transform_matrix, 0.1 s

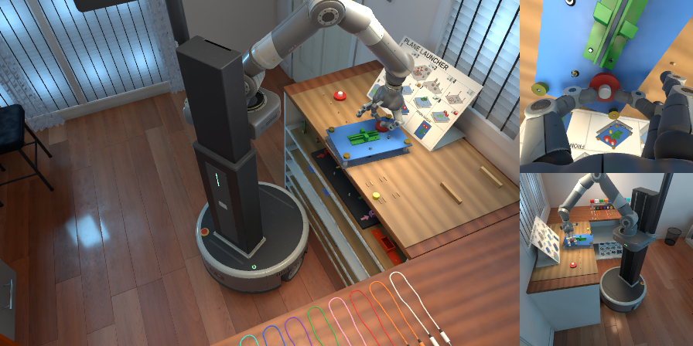R 403 -416 884, -1 2 -100, 25 97 2, 26, tips 0 -27 157, 30 98 175, 0 23 160, -30 102 173. Base. Camera -793 -794 1955, 49 44 -76, 62 -78 -5
matrix: -0.969 0.247 -0.005 0.403 0.247 0.969 0.022 -0.416 0.011 0.020 -1.000 0.884; gripper: 0.026; thumb: 0.000 -0.027 0.157; index: 0.030 0.098 0.175; middle: 0.000 0.023 0.160; ring: -0.030 0.102 0.173
base: 0.000 0.000 0.000

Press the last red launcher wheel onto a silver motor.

matrix: -0.957 0.290 -0.004 0.409 0.289 0.957 0.021 -0.405 0.010 0.019 -1.000 0.903; gripper: 0.036; thumb: 0.000 -0.031 0.158; index: 0.030 0.115 0.165; middle: 0.000 0.028 0.160; ring: -0.030 0.117 0.163
